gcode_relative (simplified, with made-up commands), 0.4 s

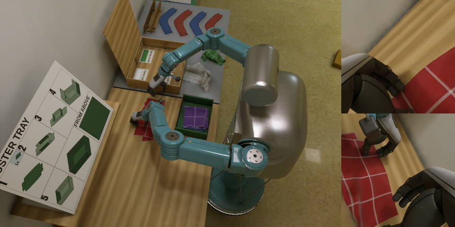R 560 -157 107, -12 -8 -99, 81 56 -14, 45, tips 15 17 124, 21 77 125, 4 77 126. L 616 16 24, -6 0 -100, -100 -4 6, 33, tips 15 -23 124, 21 -71 125, 5 -71 125. Base. Camera 283 638 1256, 13 -50 -85, -97 -25 0

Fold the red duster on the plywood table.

T1 G91 G1 X-0.2 Y0.4 Z0.2 A0.0 B0.0 C0.1 S45.2
T2 G91 G1 X-0.1 Y-0.2 Z-2.2 A0.0 B0.0 C0.0 S33.1
